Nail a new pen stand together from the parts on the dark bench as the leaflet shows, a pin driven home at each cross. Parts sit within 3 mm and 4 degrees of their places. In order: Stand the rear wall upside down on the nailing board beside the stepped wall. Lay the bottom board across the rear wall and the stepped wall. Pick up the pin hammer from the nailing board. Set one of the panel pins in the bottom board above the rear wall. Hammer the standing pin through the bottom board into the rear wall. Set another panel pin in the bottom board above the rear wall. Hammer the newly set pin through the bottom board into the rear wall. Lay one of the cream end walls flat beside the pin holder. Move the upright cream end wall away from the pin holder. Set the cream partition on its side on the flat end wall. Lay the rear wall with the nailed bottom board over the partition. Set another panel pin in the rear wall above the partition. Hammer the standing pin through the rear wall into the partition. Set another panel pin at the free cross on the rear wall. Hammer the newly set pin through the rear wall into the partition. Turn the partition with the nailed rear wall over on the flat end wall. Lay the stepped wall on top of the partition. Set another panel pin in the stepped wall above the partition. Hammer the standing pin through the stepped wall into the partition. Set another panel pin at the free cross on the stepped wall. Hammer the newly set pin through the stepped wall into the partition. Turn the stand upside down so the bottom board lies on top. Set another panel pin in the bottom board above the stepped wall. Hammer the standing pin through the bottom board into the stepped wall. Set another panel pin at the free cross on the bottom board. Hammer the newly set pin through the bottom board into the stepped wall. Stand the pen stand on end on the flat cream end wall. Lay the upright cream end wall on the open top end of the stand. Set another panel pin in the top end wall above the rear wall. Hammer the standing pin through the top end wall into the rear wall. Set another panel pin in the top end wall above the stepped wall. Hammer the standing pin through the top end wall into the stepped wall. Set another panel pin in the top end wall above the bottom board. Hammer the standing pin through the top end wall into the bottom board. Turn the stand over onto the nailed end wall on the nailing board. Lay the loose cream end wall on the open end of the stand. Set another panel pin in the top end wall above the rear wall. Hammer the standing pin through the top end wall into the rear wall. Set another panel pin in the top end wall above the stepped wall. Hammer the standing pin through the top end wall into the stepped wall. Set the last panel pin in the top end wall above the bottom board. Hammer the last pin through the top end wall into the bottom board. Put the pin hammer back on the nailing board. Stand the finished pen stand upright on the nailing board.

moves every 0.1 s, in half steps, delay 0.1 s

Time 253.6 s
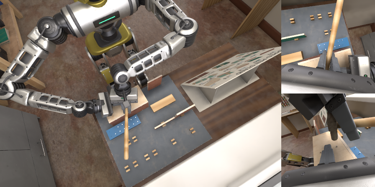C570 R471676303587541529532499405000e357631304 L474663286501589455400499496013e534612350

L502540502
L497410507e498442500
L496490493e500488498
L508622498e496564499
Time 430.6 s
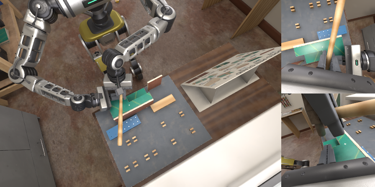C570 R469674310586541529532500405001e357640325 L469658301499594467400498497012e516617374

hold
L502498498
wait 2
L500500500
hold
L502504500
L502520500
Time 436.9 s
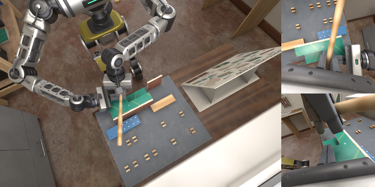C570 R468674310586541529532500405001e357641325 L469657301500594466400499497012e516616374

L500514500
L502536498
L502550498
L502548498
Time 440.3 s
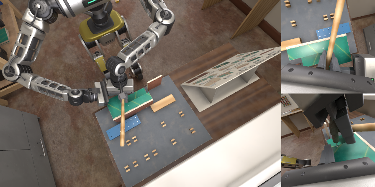C570 R465674316586542529531500405000e352638327 L470669300499594466400498497012e516622374

R502508498
R500510500
R500510500
hold
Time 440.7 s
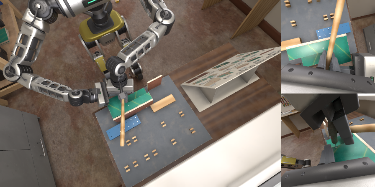C570 R466674315586541528531500405000e353639327 L470669301499594466400498497012e516622374

hold
L498484498
L494464499
L491452498
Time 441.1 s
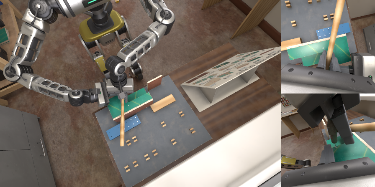C570 R466674315587541529531500405000e353639327 L469667300499594466400498497012e516621374

L494456499
L496474499
L500502500
L505566497
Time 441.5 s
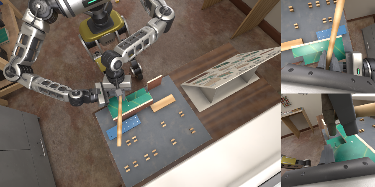C570 R466674315587541529531500405000e353639327 L468660300499594466400499497012e515617373

L509606496
L502520500
L499440504
L499494494
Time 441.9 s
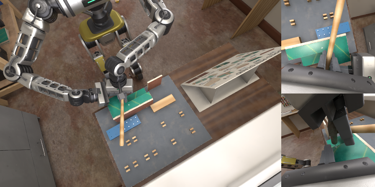C570 R466674316587541529531500405000e353639327 L469667301499594467400498497012e515621374

L506578499e497548505
L502520500
L499430504
L499494494
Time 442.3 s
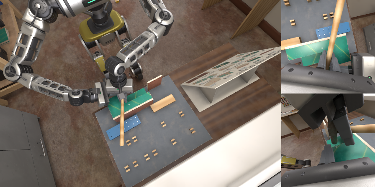C570 R466674315587541529531500405000e353639327 L469666300499594467400498497012e515622374

L506594499
L504528499
L499424504
L499492494
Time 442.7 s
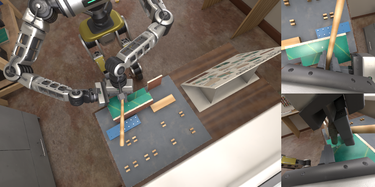C570 R466674316586541529532500405000e353639327 L469666300499594467400498497012e515622374

R497508496 L506602499
L504536499
L501410504
L493396497
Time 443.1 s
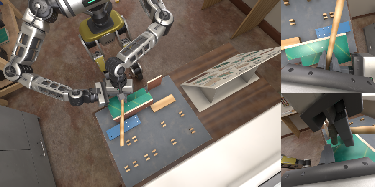C570 R466674316586541529532500405000e353639327 L469667300499594467400498497012e515623374

L495446503
L498494500
hold
hold
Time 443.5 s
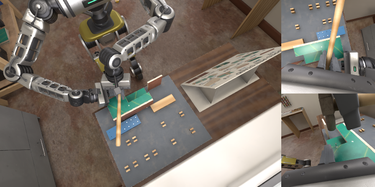C570 R466674315586541529532500405000e353639327 L468656301500594466400499497012e515616373

hold
hold
hold
R498508500 L500492500
L500488500500502498500
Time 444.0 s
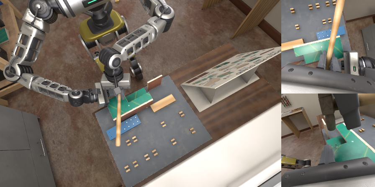C570 R466674315586541529532500405000e353639327 L468656301499594466400499497012e515616373

L500490498
L502514498
L509604496
L514666497
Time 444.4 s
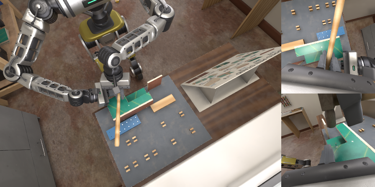C570 R466674315587541528531500405000e353639327 L468655300500594466400499498012e515615373

L504542501
L499416506
L498488492
L506606499
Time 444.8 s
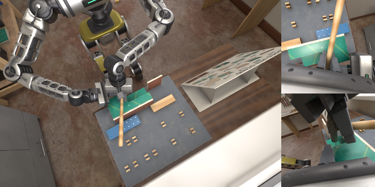C570 R466674316587541529531500405000e353639327 L469663300500594466400499498012e515619373

L504538499
L499416504
L499488494
L506606499
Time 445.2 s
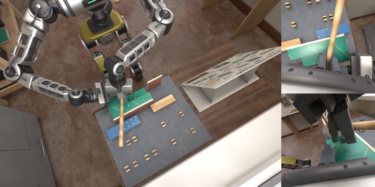C570 R466674316586541529532500405000e353639327 L469663300500594466400499498012e515619373

L504538499
L499412504
L499486494
L508606498
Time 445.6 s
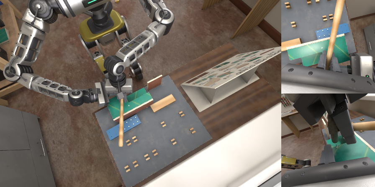C570 R466674316586541529532500405000e353639327 L469663300500594466400499498012e515619373

L504540499
L499412504
L499486494
L506606499
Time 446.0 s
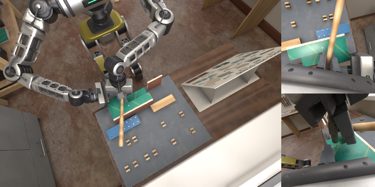C570 R466674316586541529532500405000e353639327 L469664300500594466400499498012e515619373

L504538499
L497396505
L489384498
R498508498 L493442504
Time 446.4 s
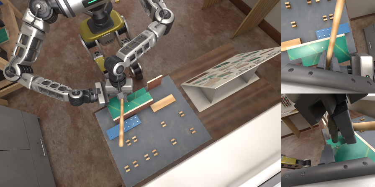C570 R466674316586541529532500405000e353639327 L469662300500594466400499498012e515618373

hold
hold
L502518498e500518502
L509610496500500498500
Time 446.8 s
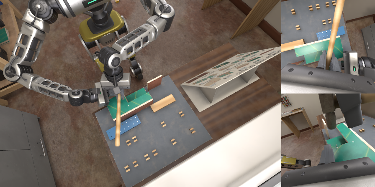C570 R466674316586541529532500405000e353639327 L468655300500594466400499498012e515614373

L513676495499500496500
L504546499
L499418504
L502494491
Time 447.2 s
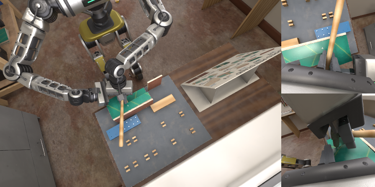C570 R466674316586541529532500405000e353639327 L469671301501595468400500498012e514623373

L508614498
L504540499
L501402506
L493384495
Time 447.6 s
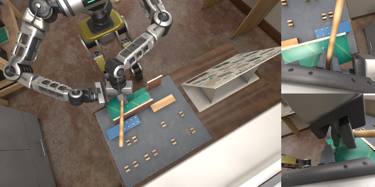C570 R466674316586541529532500405000e353639327 L469671301501595468400500498012e514623374

L493440504
R500506498500500502500 L498492500
hold
L500498500
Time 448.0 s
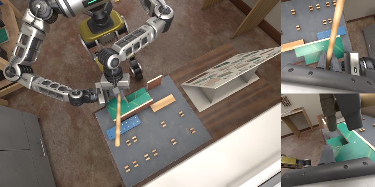C570 R466674316586541529532500405000e353639327 L468657300502594466400501498012e514616373

hold
R498502498
R500496498
R499492496
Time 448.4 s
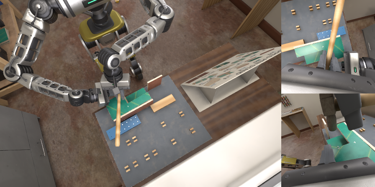C570 R466674316586542529532500405000e353639327 L468656300502594466400501498012e514615373

R499490494
R499490494
hold
hold
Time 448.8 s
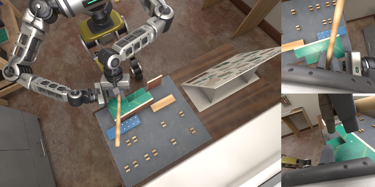C570 R466672315586542529532500405000e353638326 L468657300502594466400501498012e514615373

hold
R500508500
R500516500
R502514500
hold
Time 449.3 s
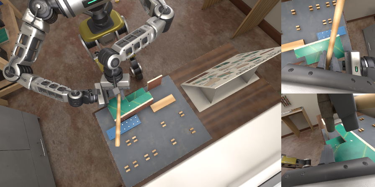C570 R466674315586542529532500405000e353639327 L468657300502594466400501498012e514615373

hold
hold
hold
hold
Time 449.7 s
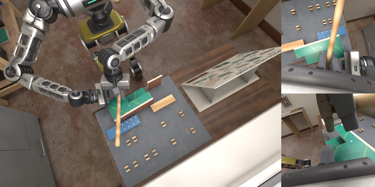C570 R466674315586541529532500405000e353639327 L468657300502594466400501498012e514615373

L500492498500500498500
L502486498499500494500
hold
L502516500
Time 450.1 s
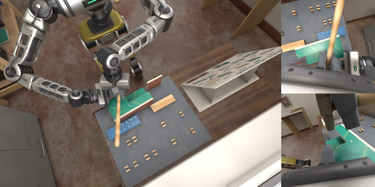C570 R466674315586541529532500405000e353639327 L468655300503594465400503498012e514614372

L509612496
L513680495
L504546499
L500410508
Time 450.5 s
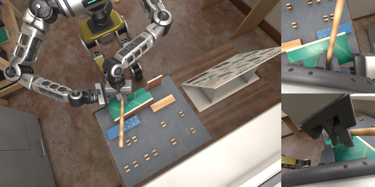C570 R466674315586542529532500405000e353639327 L468672299503593464400502499012e514623373

R499506496 L501490494
L508618498
L504542499
L501392506
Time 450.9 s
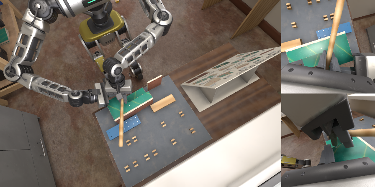C570 R466674315586542529532500405000e353639327 L468672299503593464400502499012e514623373

L493376497
L493436504
hold
hold
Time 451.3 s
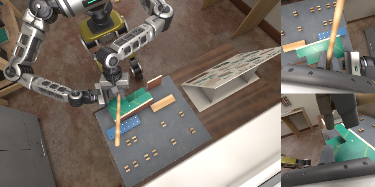C570 R466674315586541529532500405000e353639327 L468655300504594465400504498012e514614372

hold
L499496494
L496492489500500498500
hold
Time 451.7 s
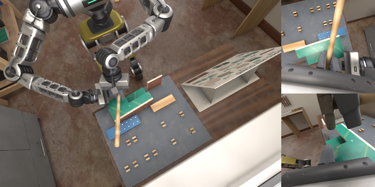C570 R466674315586541529532500405000e353639327 L468655299504594465400504498012e513614372

L502518498
L515622503
L520694508
L505550503
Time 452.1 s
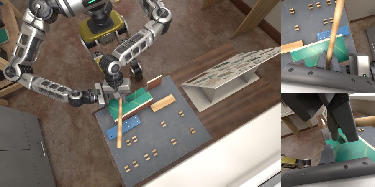C570 R466674315586541529532500405000e353639327 L469671299505594465400505498012e513618372

L498408498
L500492490
L510626508
L505544505
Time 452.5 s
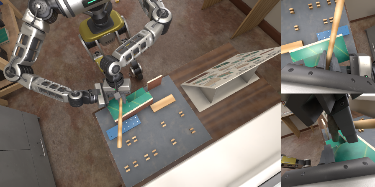C570 R466674315586541529532500405000e353639327 L469671299505594465400505498012e513619372

L497390496
L487372486
L490432500
L500492500
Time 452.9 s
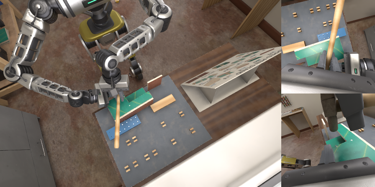C570 R466674315586541529532500405000e353639327 L467656299505593465400505498012e512614372

hold
hold
L513618505500500498500e510570510
L522700510501500496500e512610520
